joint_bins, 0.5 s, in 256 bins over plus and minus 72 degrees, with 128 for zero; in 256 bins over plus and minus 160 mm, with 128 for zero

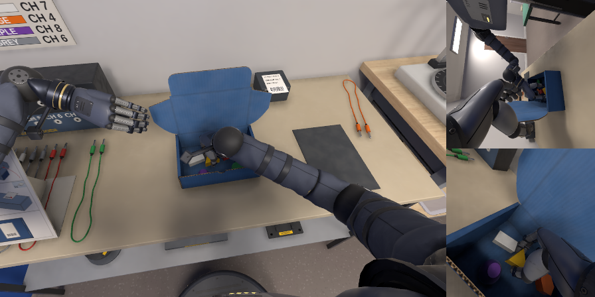R joints 34 20 -55 101 15 -76 43, 523 -30 19, 0 0 -100, 96 27 0, 29, tips 15 20 125, 24 61 126, 6 66 125, -10 42 59, -21 40 54. L joints 49 43 -38 83 117 -85 -123, 546 160 199, 39 -60 -69, 74 65 -15, 65, tips 15 -7 124, 21 -87 126, 4 -87 126, -13 -87 122, -28 -89 109. Torso joints 754. Camera 123 -11 616, 58 -9 -81, -15 -99 0

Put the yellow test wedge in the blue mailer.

128 128 128 128 128 128 128 108 128 118 129 129 138 129 128 137 129 128 128 129 128 128 128 128 128 128 128 128 128 128 173 128 128 128 128 128 128 128 128 128 128 128 128 128 128 128 128
